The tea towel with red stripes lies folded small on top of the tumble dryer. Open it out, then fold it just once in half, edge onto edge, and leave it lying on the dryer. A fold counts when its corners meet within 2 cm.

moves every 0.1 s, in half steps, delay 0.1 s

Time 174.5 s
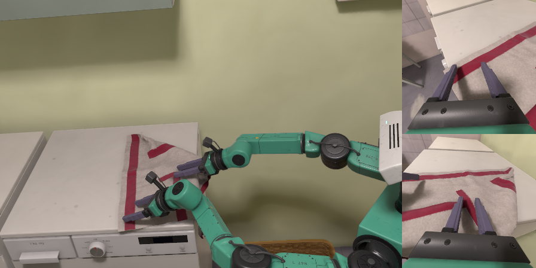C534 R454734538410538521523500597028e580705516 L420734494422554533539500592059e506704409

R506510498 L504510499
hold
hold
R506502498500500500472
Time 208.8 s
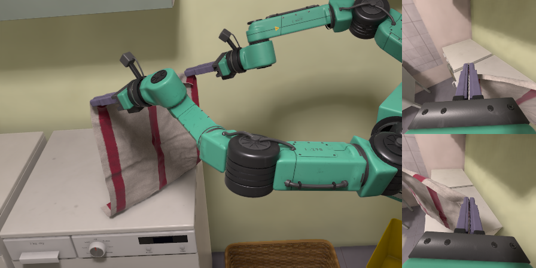C534 R472644538413533536537499593002e594605525 L417633485417535544547500589001e507620398

R548556454497500491500e510494503 L547554457495500491500
R548556456496500489500e506498504 L548556454495500491500
R548556454496500489500 L547556452495502491500
R550558454497500491500 L549560452495502491500
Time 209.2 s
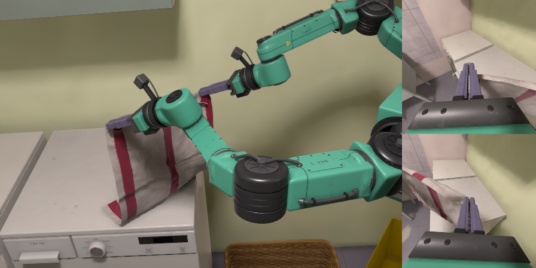C534 R482656529415540534537499593002e597603526 L426645475419541543547500588001e510622385

R550560454497500491500 L549562452495500491500
R548562454495502491500e494510500 L550562454495500491500
R548564454494502489500e488510496 L548562454495500491500
R543558458496500489500 L543560458495500491500
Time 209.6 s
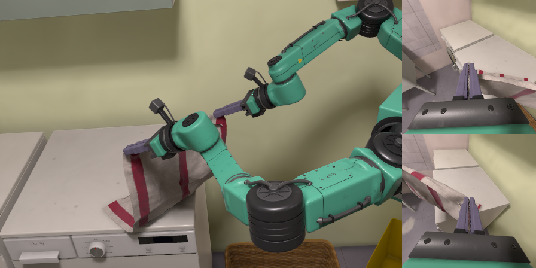C534 R491669518418546533537500593002e597605527 L436658465422547542547500588001e514627374

R538550464497500491500 L538552464495502491500
R532540470497500491500 L532542470495502491500
R528534476497500491500 L526536476495500491500
R521526482497500491500 L521528482496500493500
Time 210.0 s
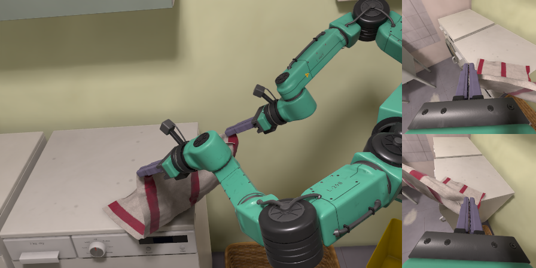C534 R499679511421553531537500593002e596608527 L443669458426553541548500588001e519630367

R517522488497500491500 L516522486496500493500
R510512492 L512512492
hold
R504498501
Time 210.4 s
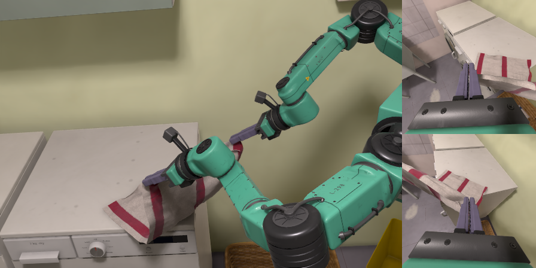C534 R501683508424557530536499593002e595609527 L446673455428557539548500588001e521631365

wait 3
L500496500
R503498503
hold
L502496499
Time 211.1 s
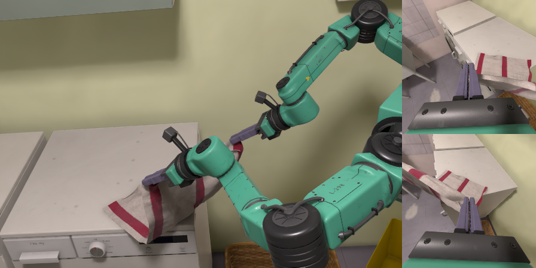C534 R501683508424557530536499593002e595609527 L446673455428557539548500588001e521631365

hold
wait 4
R504496501
hold
Re501498496 L504496499e498508501
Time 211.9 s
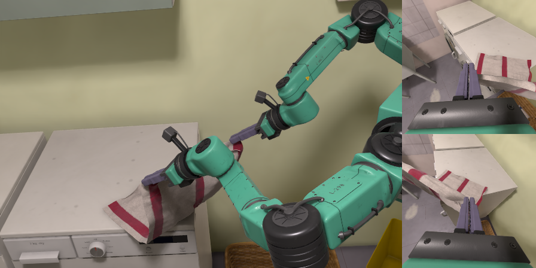C534 R501683509424557530536499593002e595609527 L445673455428557539548500588001e521631365

Re503502497 Le500512500
Re506506498 Le498514501
R503496501500500500500e506508500 Le499514503
Re506510500 Le499518503
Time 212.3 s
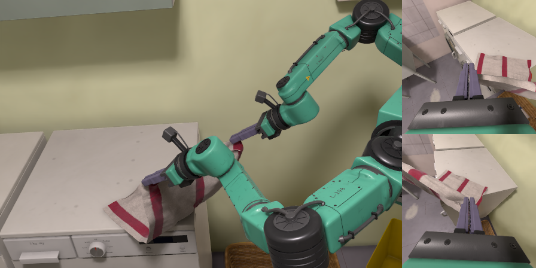C534 R501683509424557530536499593002e595609527 L446673455428557539548500588001e521633365

Re508512499 Le499520503
Re508514499 Le499522503
Re508514499 Le499524503
Re510516499 Le497526503
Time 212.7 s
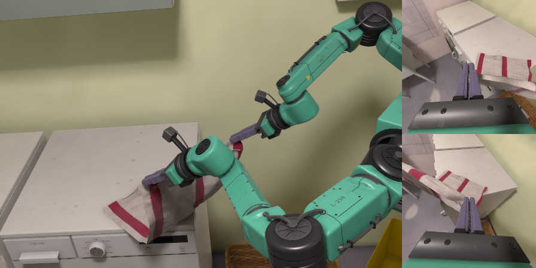C534 R501683509424557530536499593002e597611527 L446673455428557540548500588001e521638365

Re512518498 L502496499e497528503
Re513520500 Le497530503
Re513522500 Le497530505
Re513524500 Le496530506
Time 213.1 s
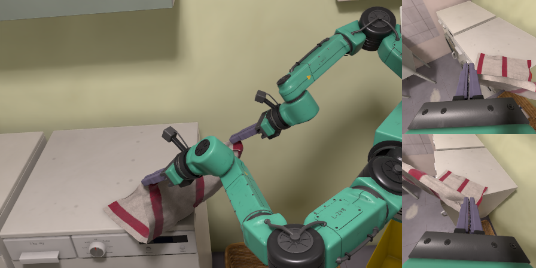C534 R501683509424557530536499593002e600615527 L445672455428557540548499588001e521644365

Re512526498 Le496532506
Re514526497 Le496532506
Re514530497 Le494534508
Re515532499 Le494534508
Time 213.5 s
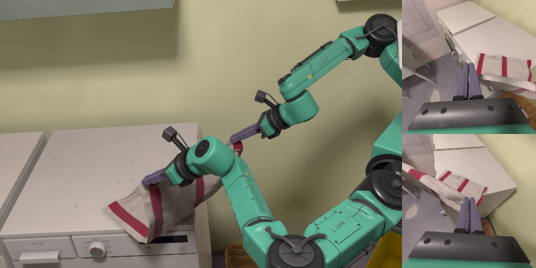C534 R501683509424557530536499593002e603620526 L446673455428557540548499588001e521651365

Re513532500 Le492534509
Re510530499 Le492530509
Re510530499 Le492528509
Re510532499 Le495528510
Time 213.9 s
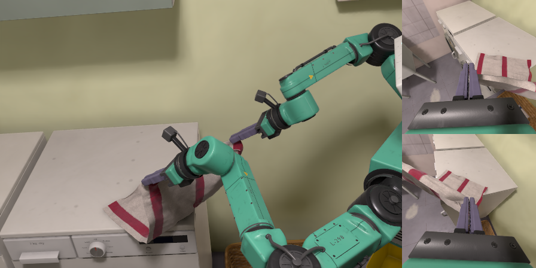C534 R501683509424557530536499593002e606627526 L446673455428557539548500588001e520658367

Re510534499 Le493528511
Re508534497 Le493528511
Re508534497 Le493528511
Re508534497 Le494528513
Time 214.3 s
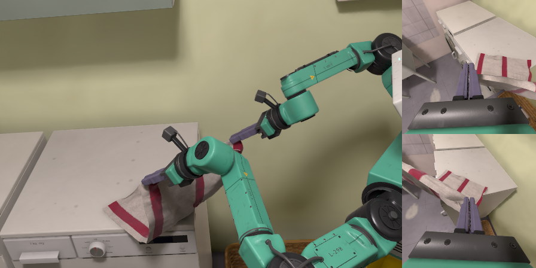C534 R501683509424557530536499593002e608633526 L446673455428557540548500588001e519664368

Re506534498 Le494526513
Re505534496 Le494524513
Re505534496 Le494524515
Re503536497 Le494526515
